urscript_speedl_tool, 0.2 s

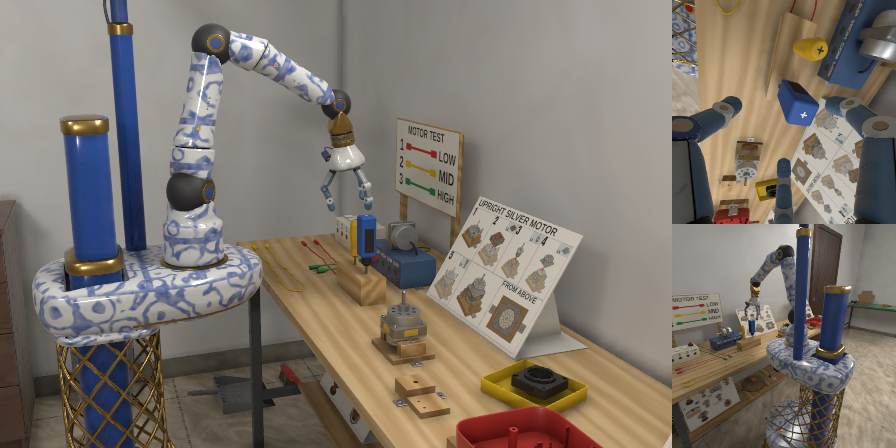R 46 389 1743, 18 98 5, 98 -19 9, 97, tips 0 -57 147, 49 28 147, -49 28 147. Base. Camera 656, 0 25 97, 100 0 0

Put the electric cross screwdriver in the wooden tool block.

speedl(in_tool([-0.025, -0.097, -0.058, -0.45, 0.13, -0.51]), a=5)
rq_move(25)
set_thumb([0.000, -0.046, 0.001])
set_index([0.047, 0.024, -0.004])
set_middle([-0.047, 0.030, -0.004])
set_base([0.000, 0.000, 0.00])
